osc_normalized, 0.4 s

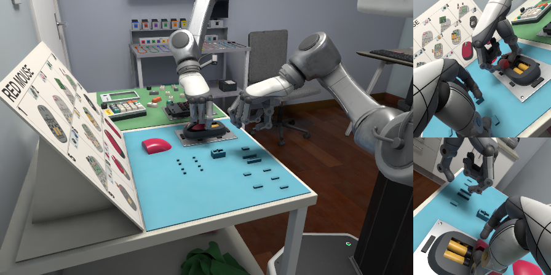R 508 -22 36, -8 6 -99, -26 96 8, 12, tips 16 30 122, 19 69 124, 7 47 74, -11 45 66. L 397 36 58, 17 -3 -99, -97 -18 -16, 21, tips 15 -25 123, 17 -76 123, 7 -47 80, -11 -44 71. Base. Camera 495 720 363, 1 -90 -44, -100 -1 0

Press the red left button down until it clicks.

[-0.065, -0.028, 0.008, -0.001, 0.002, -0.099, 0.76, 0.001, 0.009, 0.000, 0.000, 0.000, 0.000, 0.000, 0.000, 0.008, 0.000, 0.000, 0.010, 0.000, 0.000, 0.000, 0.000, 0.000, 0.000, 0.60, 0.000, 0.000, 0.000, 0.000, 0.000, 0.000, 0.000, 0.000, 0.000, 0.000, 0.000, 0.000, 0.000, 0.000, 0.000]
